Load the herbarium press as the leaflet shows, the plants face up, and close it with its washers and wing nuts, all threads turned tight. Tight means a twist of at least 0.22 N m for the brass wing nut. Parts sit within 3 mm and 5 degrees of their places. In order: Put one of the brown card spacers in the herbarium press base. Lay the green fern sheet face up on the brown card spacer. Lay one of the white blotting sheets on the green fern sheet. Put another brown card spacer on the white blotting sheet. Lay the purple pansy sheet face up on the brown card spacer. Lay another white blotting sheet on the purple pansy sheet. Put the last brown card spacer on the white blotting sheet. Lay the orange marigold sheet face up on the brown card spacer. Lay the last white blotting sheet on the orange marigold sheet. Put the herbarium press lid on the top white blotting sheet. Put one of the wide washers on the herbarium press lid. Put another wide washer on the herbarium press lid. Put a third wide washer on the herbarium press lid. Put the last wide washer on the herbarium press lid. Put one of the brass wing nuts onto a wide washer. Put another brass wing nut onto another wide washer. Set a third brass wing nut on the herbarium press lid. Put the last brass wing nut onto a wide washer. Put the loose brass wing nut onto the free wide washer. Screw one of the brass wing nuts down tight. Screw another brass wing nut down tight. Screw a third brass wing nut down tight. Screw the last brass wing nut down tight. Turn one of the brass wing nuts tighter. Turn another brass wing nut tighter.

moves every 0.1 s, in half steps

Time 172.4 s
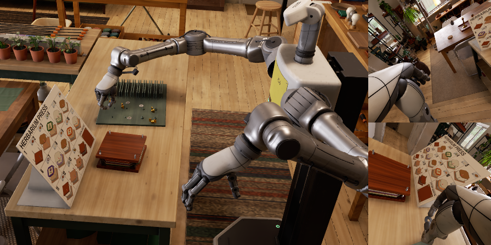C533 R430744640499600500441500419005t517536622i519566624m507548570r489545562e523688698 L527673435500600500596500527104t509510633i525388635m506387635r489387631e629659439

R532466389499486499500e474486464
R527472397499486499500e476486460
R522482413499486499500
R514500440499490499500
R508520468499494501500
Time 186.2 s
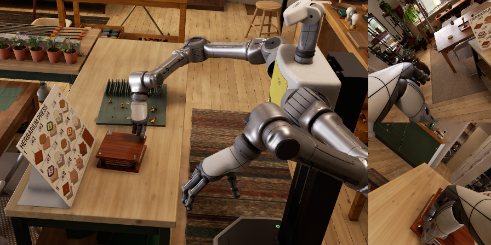C533 R470758609500600500503500400004t517537622i518567624m507548573r489544565e525696698 L527673435500600501596500527104t509510633i525388635m506387635r489387631e629659439

R501502501t499503499
Rt499503499
Rt499502499
R501500501t500501500i500499500
Rt500499500i500501500
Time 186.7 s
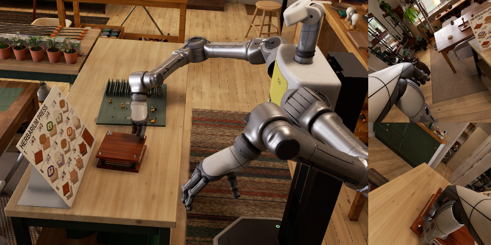C533 R470758609500600500503500400004t517537622i518567624m507548573r489544565e525696698 L527673435500600500596500527104t509510633i525388635m506387635r489387631e629659439

hold
Rt500498500i500502500
R503500503t499495500i499504500m500500503r500499503
Rt499493500i499506500m500499505r500499505
Rt499494500i499504500m500499505r500499505
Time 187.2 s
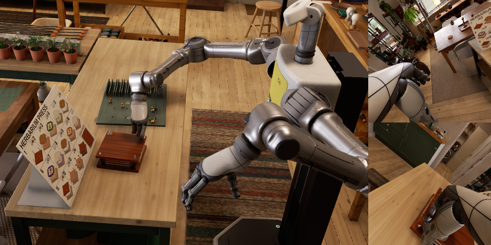C533 R470758609500600500503500400011t517532622i518571624m507547576r489543568e525696699 L527673435500600500596500527104t509510633i525388635m506387635r489387631e629659439

R501500501
Rm500500502r500500502
hold
R503494500
R503484503
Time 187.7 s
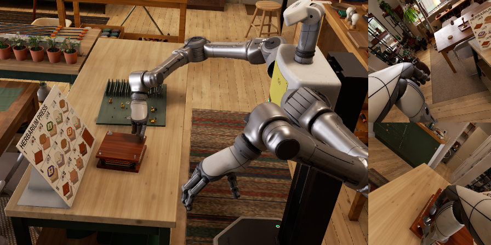C533 R470757609500600500503500400015t516529622i517573624m507547580r489543571e525696698 L527673435500600500596500527104t509510633i525388635m506387635r489387631e629659439

R501466507
R497448514
R486442541
R474450572
R464472598
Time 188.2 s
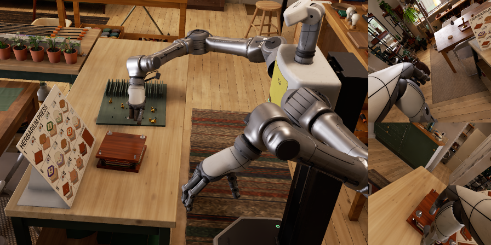C533 R467744618500600500503500400015t516529622i517573624m507547580r489543571e526689703 L527673435500600501596500527104t509510633i525388635m506387635r489387631e629659439

R459498611e514486523
R456518613e511498514
R453530611e503504503
R458540606
R462544599
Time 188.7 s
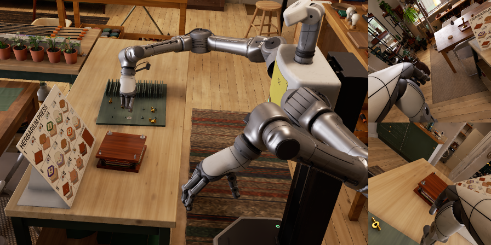C533 R454749648500600499503499400015t516529622i517573624m507547580r489543571e530689707 L527673435500600500596500527104t509510633i525388635m506387635r489387631e629659439

R467544587
R471544571
R482546548
R492548524
R498540510
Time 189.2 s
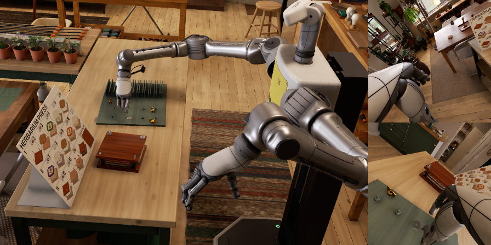C533 R447762664500600499503499400015t516529622i517573624m507547580r489543571e527695702 L527673435500600500596500527104t509510633i525388635m506387635r489387631e629660439

R501528504
R501516501
hold
hold
R503500500
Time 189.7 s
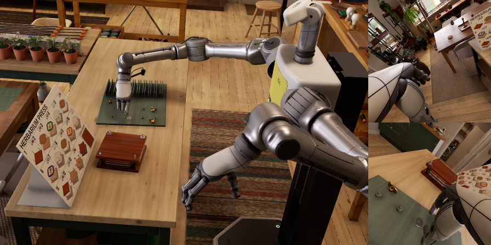C533 R447765664500600500503500400015t516529622i517573624m507547580r489543571e527697701 L527673435500600500596500527104t509510633i525388635m506387635r489387631e629660439

hold
hold
R507508502
R511516500
R514522500e504502504
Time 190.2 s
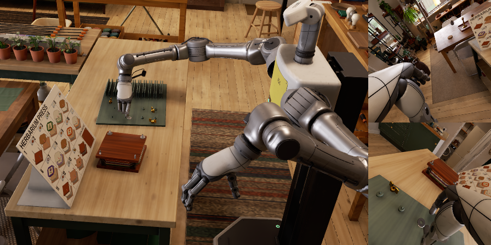C533 R448766664500600500503500400015t516529622i517573624m507547580r489543571e528698702 L527673435500600501596500527104t509510633i525388635m506387635r489387631e629660439

R516526502
R511524500
R507520502
R504514502
R501510501
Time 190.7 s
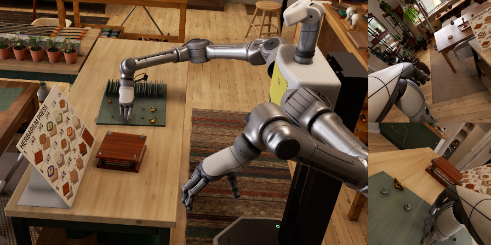C533 R450772664500600500503500400015t516529622i518573624m507547580r489543571e529700702 L527673435500600500596500527104t509510633i525388635m506387635r489387631e629660439

hold
hold
hold
Rt500504500i500497501
Rt501505500i501495501
Rt501505500
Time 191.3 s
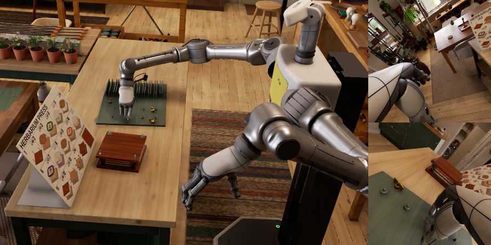C533 R450771664500600500503500400010t517532622i518570624m507547580r489543571e529700702 L527673435500600501596500527104t509510633i525388635m506387635r489387631e629660439

Rt501505500i501495500
Rt501505500i500495500
Rt501505500i500495500
Rt500502500i500495500
Rt500503499i500498499
Rt501506498i501495498m500500497r500500497
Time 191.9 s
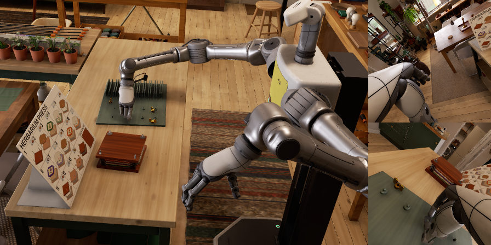C533 R450771664500600500503500400004t517536623i518566624m507547580r489543571e529700702 L527673435500600501596500527104t509510633i525388635m506387635r489387631e629660439

hold
R503504503t501507498m500500496r500500497
R503500503m500500497r500500497
R503494503t501506498m500500497r500500497
R504488502m500500497r500500497
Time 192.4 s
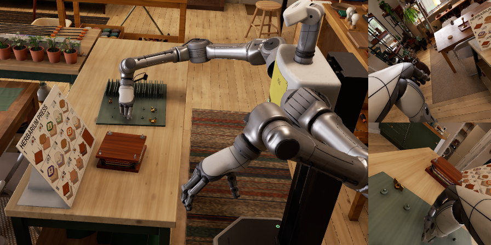C533 R450771664500600500503500400004t517537623i518567624m507547575r489543566e529700702 L527673435500600500596500527104t509510633i525388635m506387635r489387631e629660439

R503482500t500504499i500496498m500500497r500501498
R501478501m500501498
R503478503i501496498m500501500r500501500
R503482503
R501488501
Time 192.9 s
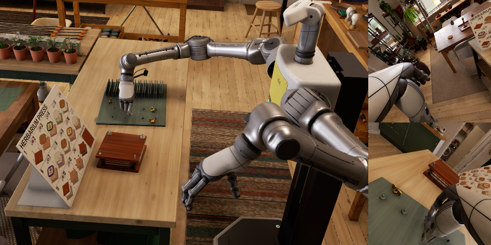C533 R450765664500600500503500400004t517537623i519566624m507548572r489545564e529697704 L527673435500600501596500527104t509510633i525388635m506387635r489387631e629660439

R503494500
hold
hold
R501502501
R503492492
R506472475
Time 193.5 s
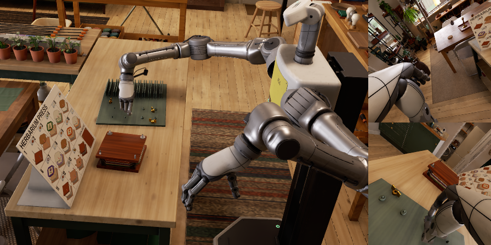C533 R450765664500600500503500400004t517537623i519566624m507548573r489545565e529697705 L527673435500600500596500527104t509510633i525388635m506387635r489387631e629660439

R511454451
R517440425e496468504
R521438406e489466497
R522446396e485476487
R523456390e482484478
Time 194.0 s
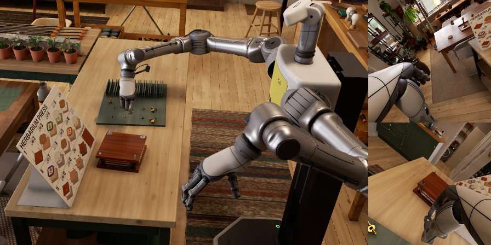C533 R454750645500600501503501400004t517537623i519566624m507548573r489545565e528690705 L527673435500600500596500527104t509510633i525388635m506387635r489387631e629660439

R523462387e477486470
R524468386e471490461
R524472386e469488455
R523476385e466490447
R523478385e466492441
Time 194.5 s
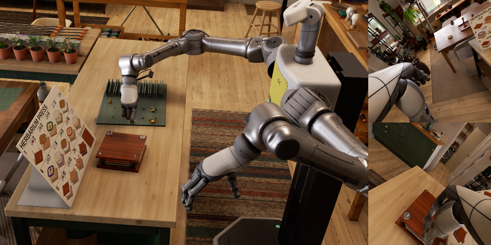C533 R460740610500600501503501400004t517537623i519566624m507548573r489545565e520686694 L527673435500600500596500527104t509510633i525388635m506387635r489387631e629660439

R523482385e468492437
R521486389
R519488399
R516492413
R513506435
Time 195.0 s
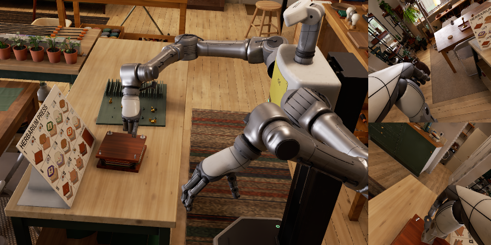C533 R465736580500600501503501400004t517537623i519566624m507548573r489545565e513685677 L527673435500600500596500527104t509510633i525388635m506387635r489387631e629659439

R509524461
R505532482
R503530494
R501522501
hold
